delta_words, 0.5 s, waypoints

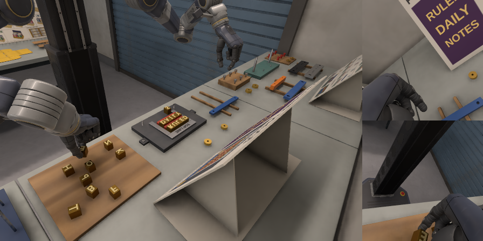R -245 399 399, 1 100 -1, -8 1 100, 7, tips 15 31 124, 15 63 125, 7 44 69, -10 40 61, -21 39 55. L 179 281 744, 0 100 0, -74 0 67, 10, tips 15 -29 124, 15 -64 125, 6 -43 74, -10 -40 66, -21 -39 60. Base. Camera 1305, 3 59 81, 100 -5 0

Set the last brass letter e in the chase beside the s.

R right 53 up 22 away 61 cw 34 close 7t501513496i502487496m500500495r500501497l500501498 L right 0t500501500i500500500m500500500r500500499l500500500 B500500500
